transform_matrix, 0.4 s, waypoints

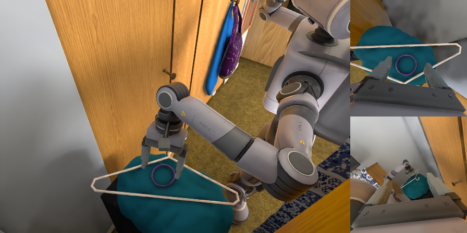R 271 -1 1371, 20 98 -7, 91 -21 -35, 94. L 291 603 1096, -11 37 -92, 97 26 -1, 86. Camera 125 854 1642, 32 -59 -74, -85 -53 5
right matrix: 0.354 0.914 0.197 0.271 -0.005 -0.209 0.978 -0.001 0.935 -0.348 -0.070 1.371; gripper: 0.094
left matrix: -0.232 0.967 -0.109 0.291 0.894 0.256 0.368 0.603 0.383 -0.012 -0.924 1.096; gripper: 0.086

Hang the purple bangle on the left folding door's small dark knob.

right matrix: 0.354 0.914 0.197 0.271 -0.005 -0.209 0.978 -0.001 0.935 -0.347 -0.070 1.371
left matrix: -0.263 0.957 -0.120 0.289 0.885 0.289 0.365 0.602 0.384 -0.010 -0.923 1.054
